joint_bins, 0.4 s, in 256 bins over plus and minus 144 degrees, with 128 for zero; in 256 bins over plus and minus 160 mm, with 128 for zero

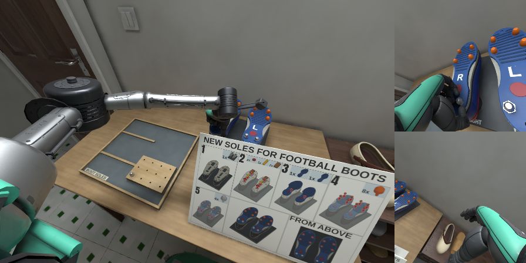R joints -2 128 37 88 117 -77 21, 480 -335 551, 0 0 -100, 100 0 0, 96, tips 15 -12 123, 21 106 124, 4 106 125, -13 107 122, -28 104 102. L joints 87 34 -94 99 44 -84 96, 557 103 133, 0 -2 -100, -91 -43 0, 14, tips 17 -27 106, 17 -68 108, 6 -43 74, -9 -40 65, -22 -39 60. Torso joints 258. Base. Head 20 39. Camera 127 29 554, 66 27 -71, 34 -94 -4

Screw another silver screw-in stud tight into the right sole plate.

128 128 128 128 128 128 128 255 128 128 128 128 128 128 128 128 128 128 128 128 128 128 128 126 122 130 122 129 118 139 19 128 125 128 129 134 128 128 128 128 128 128 128 128 128 128 128 128 128 128 128 128
